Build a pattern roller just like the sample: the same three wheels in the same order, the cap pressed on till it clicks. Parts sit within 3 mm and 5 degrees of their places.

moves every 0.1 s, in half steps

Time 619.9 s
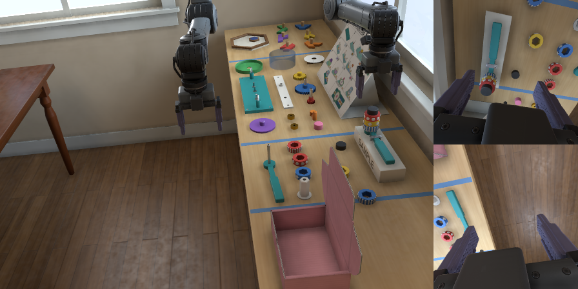C534 R472661513500600500400500496094e476610603 L604663545500600500400500496094e595620633

hold
B503497500
B509489500
B518478500
B526468500
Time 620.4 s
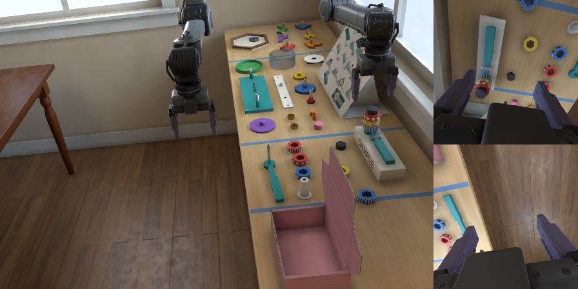C534 R466662508500600500400500496094e471611599 L598663540500600500400500496094e590620629

B533461500
B537456501
B539454501
B538454500
B534458500
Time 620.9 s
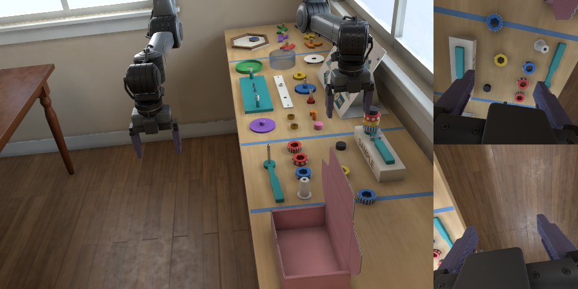C534 R443661486500600500400500496094e449610578 L574663518500600500400500496094e567620608

B529464501
B522473501
B514483500
B506493500
hold
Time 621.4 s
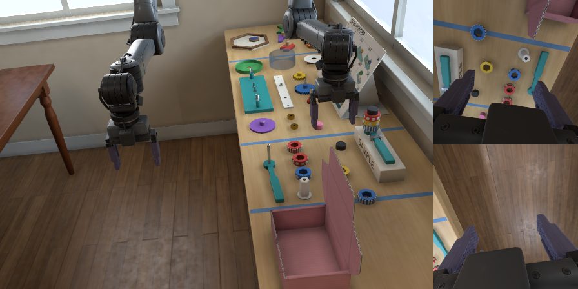C534 R433661476500600500400500496094e436610567 L564663509500600500400500496094e555620597

hold
hold
hold
hold
hold
R500504500 L500504500
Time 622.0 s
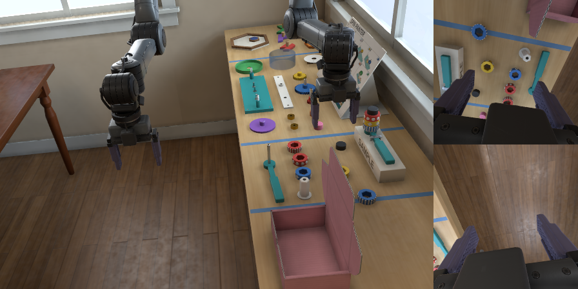C534 R433662477500600500400500496094e436611567 L565663510500600500400500496094e555620597

R500518500e500518500 L500518500e500518500
R500534500e500536500 L500534500e500536500
R500546503e500544500 L501546502e500544500
R500550500e500542500 L500550500e504542502
R500548500e500540500 L500548500e504542502
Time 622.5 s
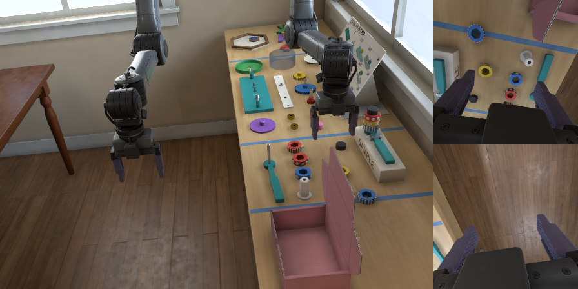C534 R433673477500600500400500496094e436619567 L565674510500600500400500496094e555628597

R500542500e500540500 L500542500e500540500
R500534500e500540500 L500534500e497540500
R500522500e500536500 L500522500e493536498
R500508500
hold
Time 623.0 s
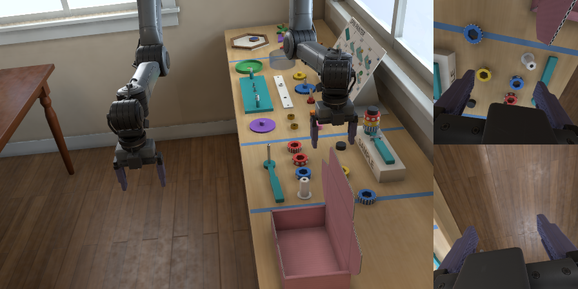C534 R433679477500600500400500496094e436628567 L565680510500600500400500496094e555638597

hold
L500502500
hold
L491508502500498500500
L474526505500494500500
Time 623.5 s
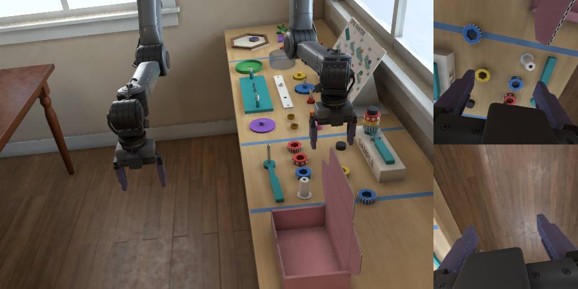C534 R433679477500600500400500496094e436628567 L563682510500600500400500494094e555637597

L456548508500492500496
L442570509500488500500
L440584510500486500472
L444592509500486500500
L456586505498488501478
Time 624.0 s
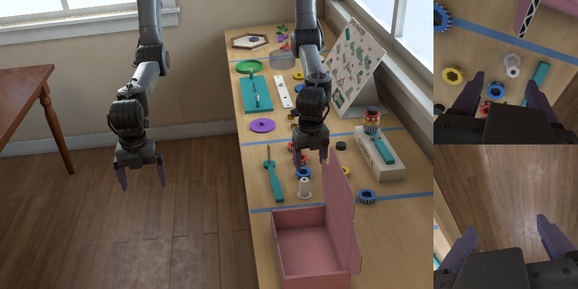C534 R433679477500600500400500496094e436628567 L548703512501600501401501483059e560638600

L471568505498490501500
L484544502498494501500
L493520500
hold
hold
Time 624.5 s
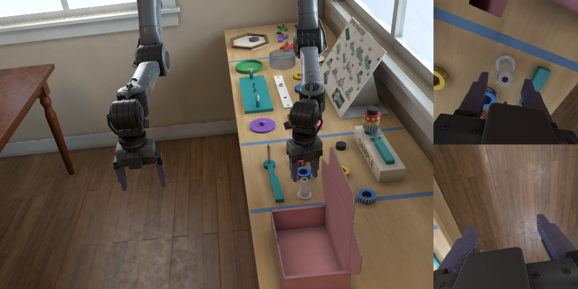C534 R433679477500600500400500496094e436628567 L545711513500600500402500479053e562638599

L502518499500498500500
L502534499
L502536499
L500528500500500500460
L500518500500500500460
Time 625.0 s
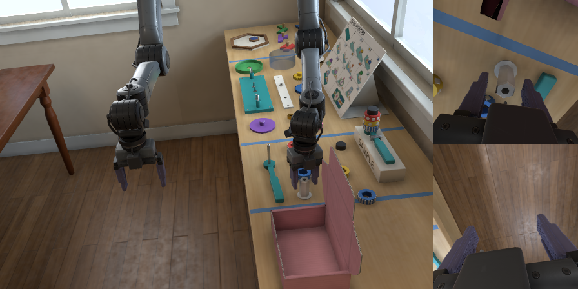C534 R433679477500600500400500496094e436628567 L546719513500600500402500478053e563638597

L500508500500500500460
hold
L500500500500500500460
L500500500500500500470
hold
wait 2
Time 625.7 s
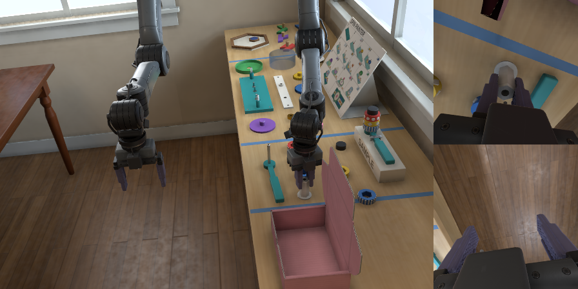C534 R433679477500600500400500496094e436628567 L546719513500600500402500478025e563638597

L498474501500496500500
L496446508500490500500
L483430530500484500500
L470428553500482500500
L461436572500482500500
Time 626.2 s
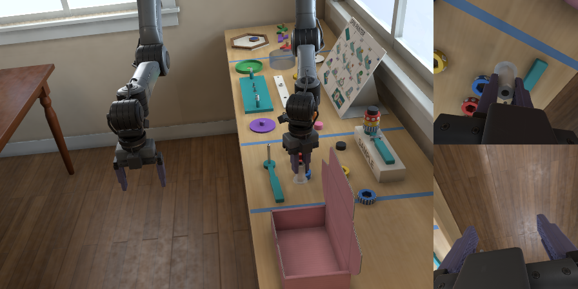C534 R433679477500600500400500496094e436628567 L542705519500600499405500468025e560639607

L456444581502482499500
L451454587502482499500
L449462589500480500500
L449472591501480502500
L450482590503482500500
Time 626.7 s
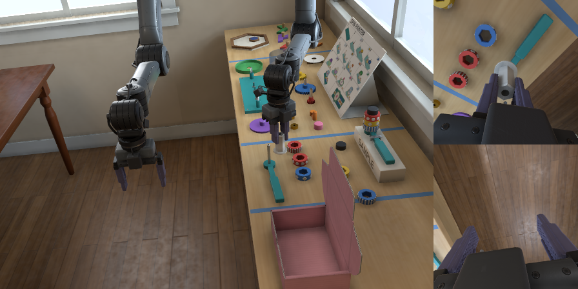C534 R433679477500600500400500496094e436628567 L529693542500600499413500451025e564639626

L460492573500484500500
L471500552500488500500
L485502526501494502500
L493500508501498502500
hold
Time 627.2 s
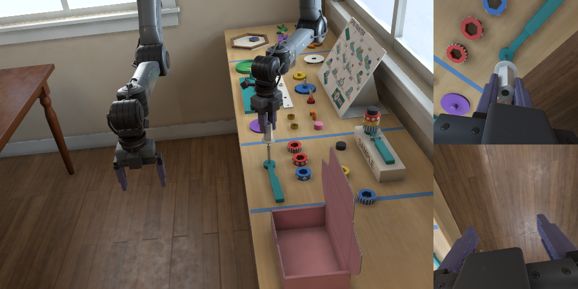C534 R433679477500600500400500496094e436628567 L522692554500600500418500443025e570638631

hold
L502516499
L500530497
L499530498
L499526498
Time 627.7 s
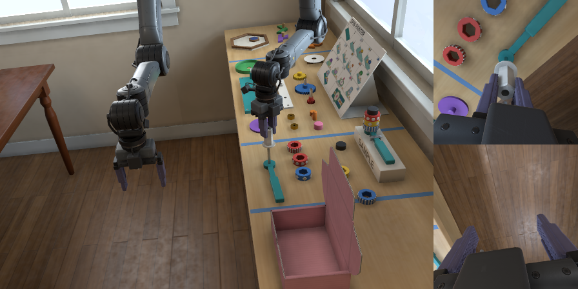C534 R433679477500600500400500496094e436628567 L522697554500600500418500443025e570638631

L500538500
L501554502
L500562500
L500562500
L500550500500498500500
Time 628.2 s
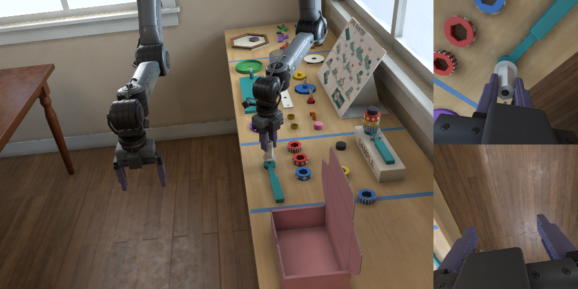C534 R433679477500600500400500496094e436628567 L522711554500600500417500444025e569638629

L500532500
L500516500
hold
hold
L500500500500500500521
hold
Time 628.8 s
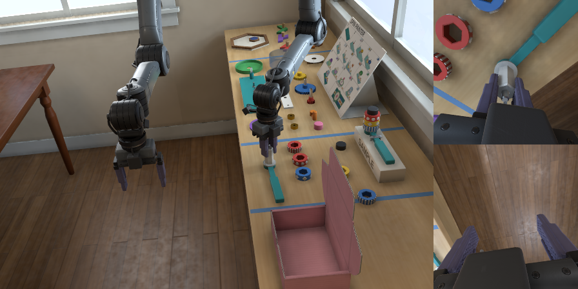C534 R433679477500600500400500496094e436628567 L522716554500600500418500443025e569638628

hold
hold
hold
hold
L502486499
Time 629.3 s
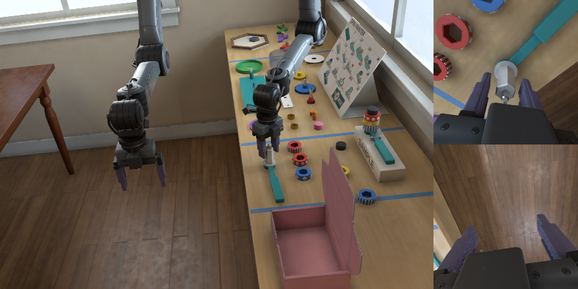C534 R433679477500600500400500496094e436628567 L522716554500600500418500443046e569638628

L502462499500502500500
L519448486500504500500
L548450464500506500500
L570466447500506500500
L583488440500506500500
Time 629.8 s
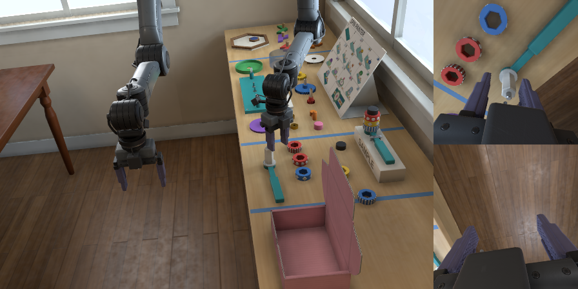C534 R433679477500600500400500496094e436628567 L531705547500600500416500446046e567638630

L586504435499506498500
L586512435499506498500
L586516435500504500506
L586520438500504500500
L585522436499504498512
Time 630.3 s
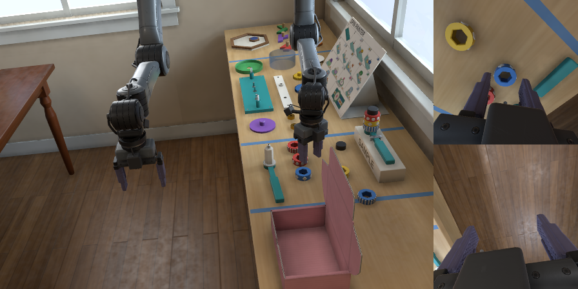C534 R433679477500600500400500496094e436628567 L555708529499600500413500450046e562640618

L586526435499504498500
L586528435500506500506e531494424
L586530438e539490423
L584532439499504498506e541484424
L580534440499504498500
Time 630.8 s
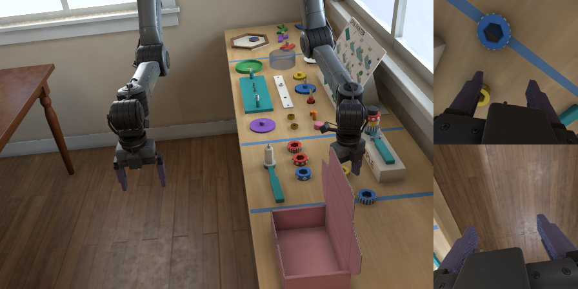C534 R433679477500600500400500496094e436628567 L579716512500600500411500454069e570637598

L570530447500504500503
L557522459
L535514476499502498500
L513506490
hold
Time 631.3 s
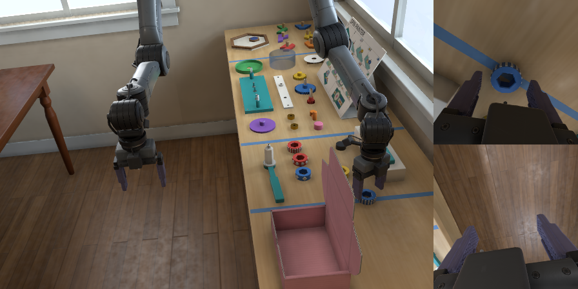C534 R433679477500600500400500496094e436628567 L592722503500600500410500456072e577632584

hold
hold
L498514501
L497530502
L498530501
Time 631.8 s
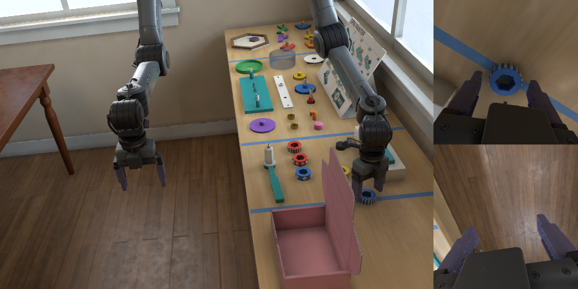C534 R433679477500600500400500496094e436628567 L591725503500600500410500457072e577631583

L500522500500500500460
L500514500500500500460
L500506500500500500460
hold
L500500500500500500460
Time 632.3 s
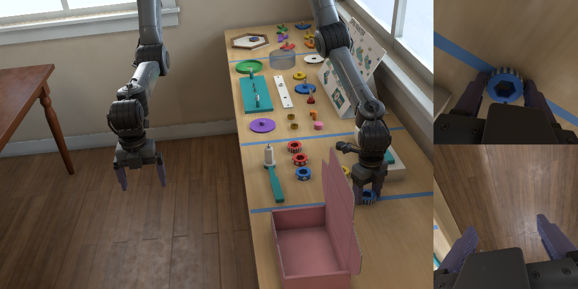C534 R433679477500600500400500496094e436628567 L591728503500600500410500457054e577630581

L500500500500500500460
L500500500500500500490
L500500500500500500490
L500500500500500500490
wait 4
L498474501500502500500
L492450506500506500500
L466442525500510500500
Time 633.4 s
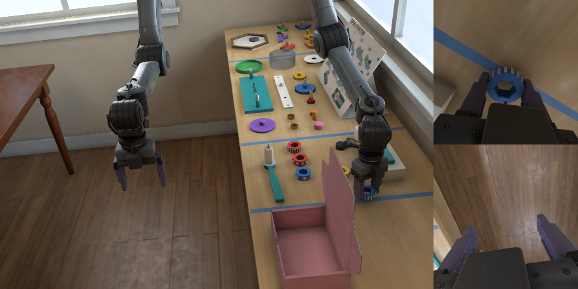C534 R433679477500600500400500496094e436628567 L590723503501600500409500458051e576632585

L441444545500512500500
L423456558501514502500
L417468563501514502500
L414472562500512500500
L413474564500512500500
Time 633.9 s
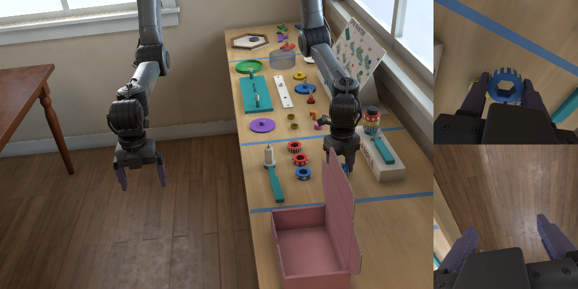C534 R433679477500600500400500496094e436628567 L571711518501600499405500469051e567639606

L413474564501512502500
L415474564501512502500
L415474564503512500500
L415476564502512499500
L414478562500510500500
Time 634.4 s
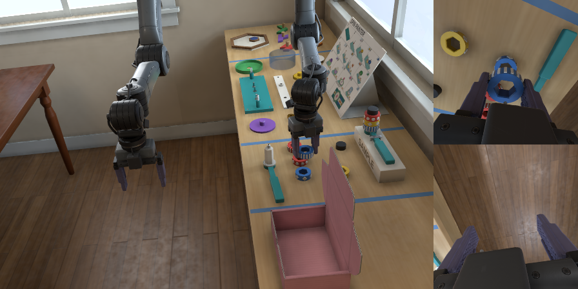C534 R433679477500600500400500496094e436628567 L547704535501600500402501480051e563639623

L415484564501512502500
L415490564501512502500
L417494560500512500500
L435500549500510500500
L455502534501508502500
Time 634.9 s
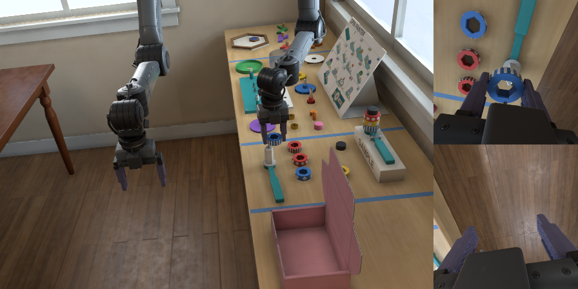C534 R433679477500600500400500496094e436628567 L525701552501600499400501491051e569638630

L475502516
hold
hold
hold
L500516500
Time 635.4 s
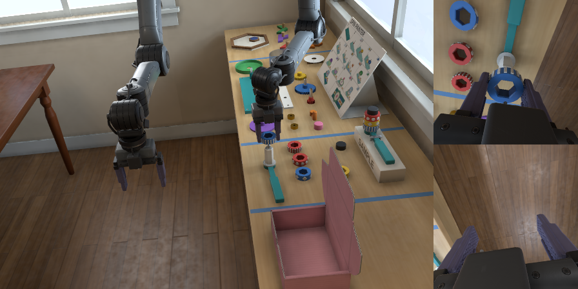C534 R433679477500600500400500496094e436628567 L522701554500600500400500493051e568638630

L502530499
L502534499
L500530500
L499522498
L500520500
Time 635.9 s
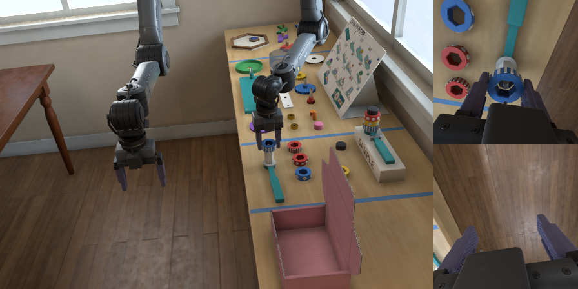C534 R433679477500600500400500496094e436628567 L522709554500600500400500493051e571638628

L500530500
L500540500
L502548499e516500475
L500550500e517500472
L500538500498500501500e508500484
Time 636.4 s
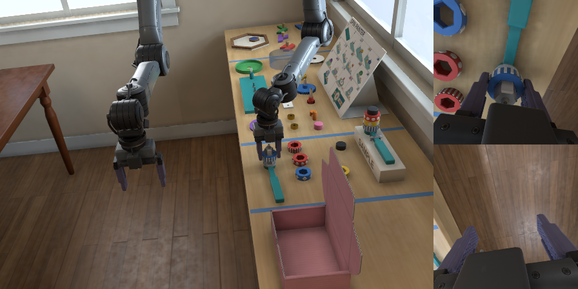C534 R433679477500600500400500496094e436628567 L522721554501600500400501493051e574638622

L498526501
L500512500
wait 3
L500500500500500500520
hold
hold
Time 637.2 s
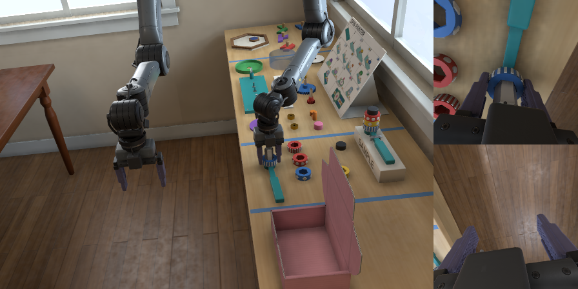C534 R433679477500600500400500496094e436628567 L522724554500600499400500493051e574638621

hold
hold
hold
L500496500
L500476500
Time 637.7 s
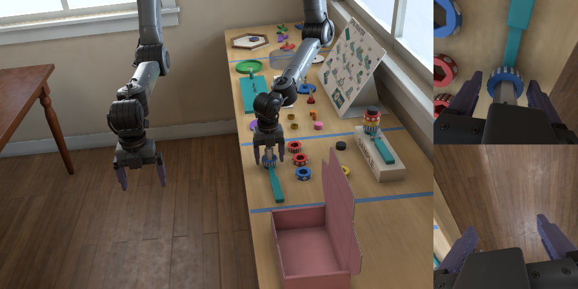C534 R433679477500600500400500496094e436628567 L522723554500600499400500493071e574638621

L500450500
L504426499
L515414496
L545436486502496499500
L578470474502492499500
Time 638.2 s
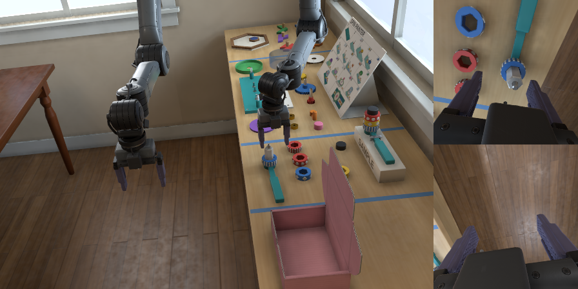C534 R433679477500600500400500496094e436628567 L529705552500600500400500491071e570638630

L595498466500490500500
L597516466500490500500
L596526468500490500500
L593530467499490498500
L593534467500492497500
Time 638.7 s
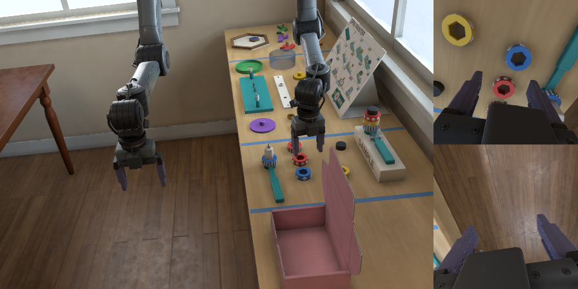C534 R433679477500600500400500496094e436628567 L555711543500600500402500482071e566638630

L594536469502492499500
L591540468500492500500
L584540472499494498500
L568532477499496498500
L548522484500496500500
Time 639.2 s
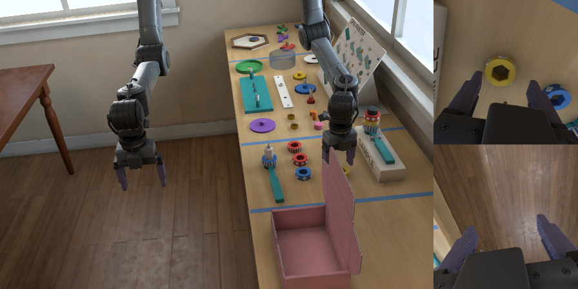C534 R433679477500600500400500496094e436628567 L577721535500600500403500476071e570639620

L524512492
hold
hold
hold
hold
L500516500
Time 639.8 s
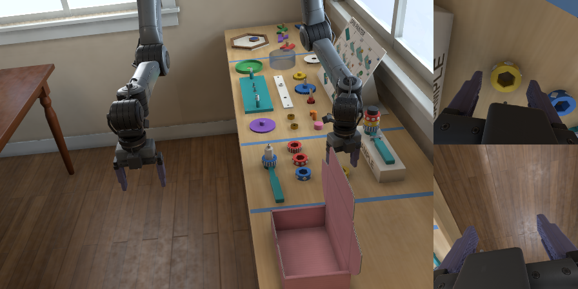C534 R433679477500600500400500496094e436628567 L579722534500600500403500475071e571639618

L498530501
L500530500499498498500
L499524498497500500460
L499514498498500501460e512498493
L500506500500500500460e509500496
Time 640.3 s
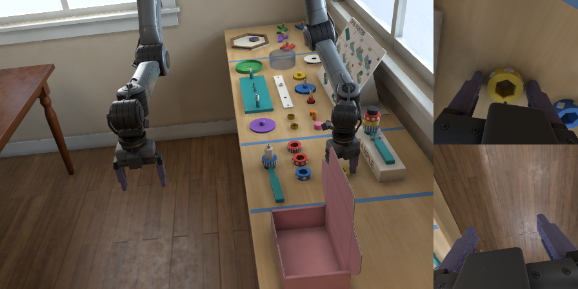C534 R433679477500600500400500496094e436628567 L579728534500600499403500475070e575638616

hold
L498500501500500500460
L498500501500500500490
L500500500500500500490
L500500500500500500490
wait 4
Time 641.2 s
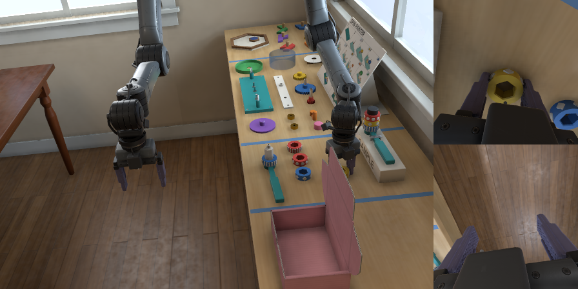C534 R433679477500600500400500496094e436628567 L579729534500600499403500475051e575639616

L498474501500496500500
L491448504500492500500
L464436512500488500500
R500500500 L437436523501484502500
L419444529503484500500
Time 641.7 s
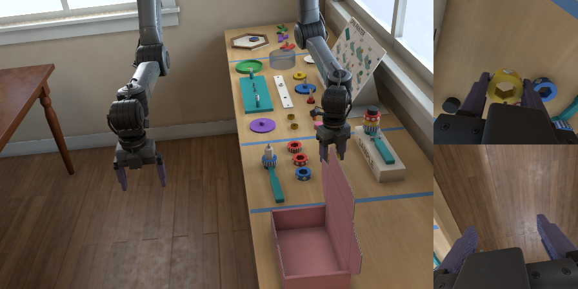C534 R433679477500600500400500496094e436628567 L569714538500600499406499465051e567639623

L410452530502486499500
L406458531500488500500
L405462534500488500500
L403466534500486500500
L403472534501486502500
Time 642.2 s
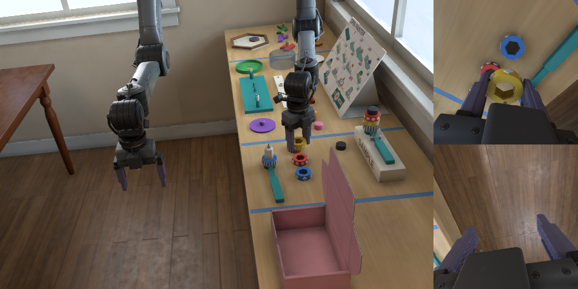C534 R433679477500600500400500496094e436628567 L543703547501600499412500453051e566638633

L403480534501486502500
L404488532500486500500
L422496526500488500500
L446502518500490503500
L472502509
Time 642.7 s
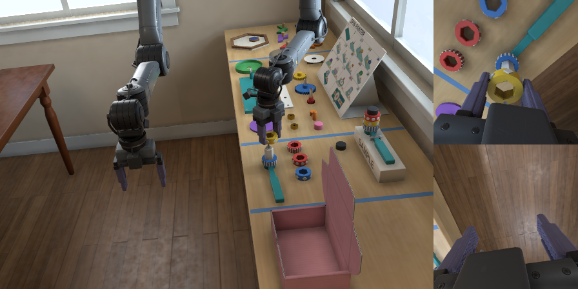C534 R433679477500600500400500496094e436628567 L523701554500600500417500444051e570638631

hold
L500500500
hold
L500502500
L499516498
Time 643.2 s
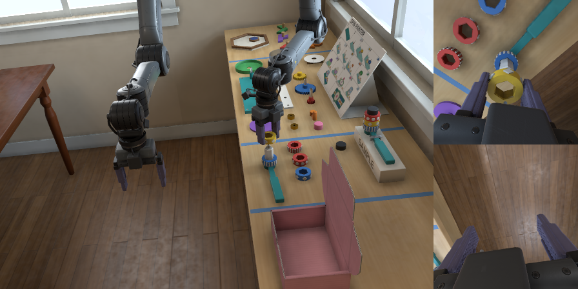C534 R433679477500600500400500496094e436628567 L522702554500600499417499444051e570638631

L499530496500500497500
L500534497
L502530499
L498524501
L500522500
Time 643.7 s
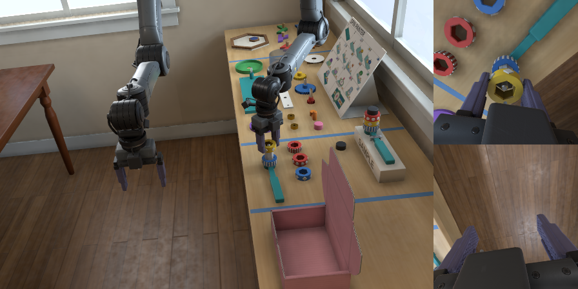C534 R433679477500600500400500496094e436628567 L522710553501600500417501444051e571638628

L502532499
L501542502
L498538501
L500526500
L502512499
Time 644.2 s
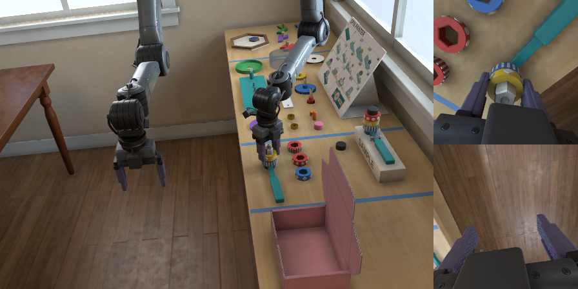C534 R433679477500600500400500496094e436628567 L522719554501600500417501444051e571639626

hold
L500500500
hold
L500500500500500500521
hold
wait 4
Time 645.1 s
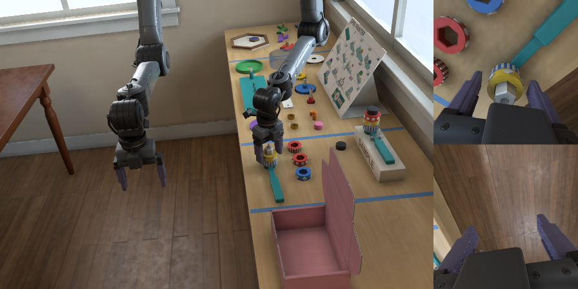C534 R433679477500600500400500496094e436628567 L522719553501600500417501444072e571639625

hold
hold
L500496500
L498474501
L503450500
L520436490500502500500
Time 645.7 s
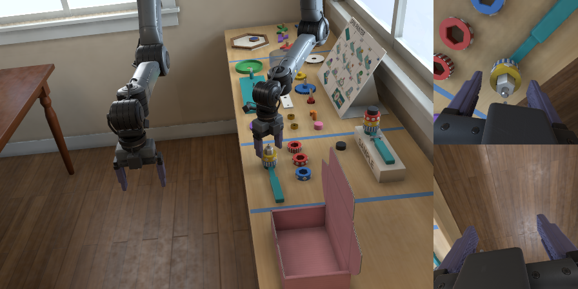C534 R433679477500600500400500496094e436628567 L523711553501600500417500444072e571638627

L541438481500504500500
L564480485500506500500
L582530496500508500500
L585560513500508500500
L575566526500508500500e521492522
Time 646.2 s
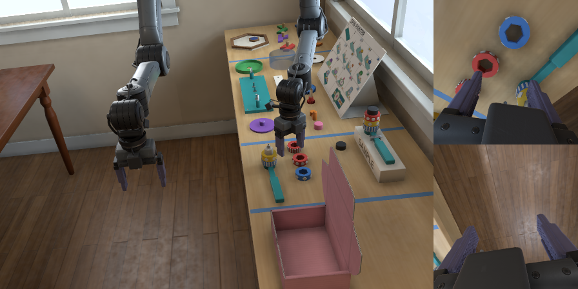C534 R433679477500600500400500496094e436628567 L542715553500600500414500449072e570637635

L555556529e526492515
L537538522500502500500e520494510
L518520514
hold
L500502500
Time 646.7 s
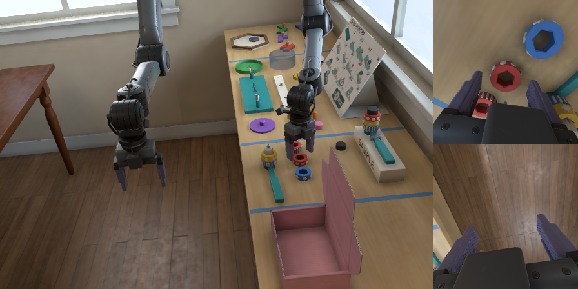C534 R433679477500600500400500496094e436628567 L549722557500600500413500451072e574636637

hold
L500502500
L499514498
L500528497
L502530499
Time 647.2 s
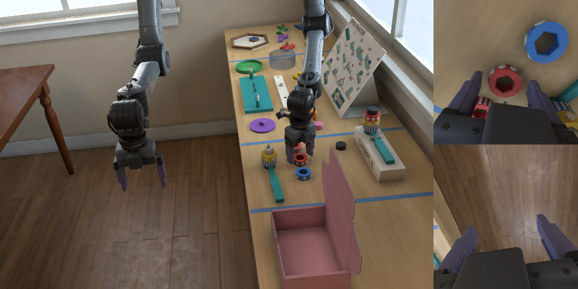C534 R433679477500600500400500496094e436628567 L549726557500600500413500451072e575636636

L500524500500500500460
L500514500500500500460
L500506500500500500460
L500502500500500500460
L500500500500500500460
